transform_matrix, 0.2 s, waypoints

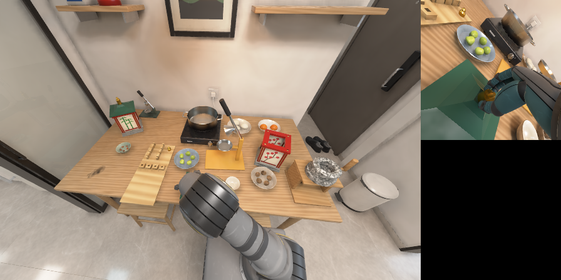R 381 277 77, 1 0 -100, 100 0 1, 19, tips 13 24 104, 20 55 105, 5 56 105. Base. Head 6 46. Camera 20 168 788, 69 7 -72, 10 -100 0
matrix: -0.002 1.000 0.005 0.381 1.000 0.002 0.001 0.277 0.001 0.005 -1.000 0.077; gripper: 0.019; thumb: 0.013 0.024 0.104; index: 0.020 0.055 0.105; middle: 0.005 0.056 0.105
base: 0.000 0.000 0.000
head: 0.100 0.800

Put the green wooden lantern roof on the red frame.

matrix: 0.004 1.000 0.006 0.382 1.000 -0.004 0.000 0.277 0.000 0.006 -1.000 0.091; gripper: 0.005; thumb: 0.014 0.039 0.100; index: 0.019 0.049 0.103; middle: 0.005 0.047 0.102
base: 0.000 0.001 0.000
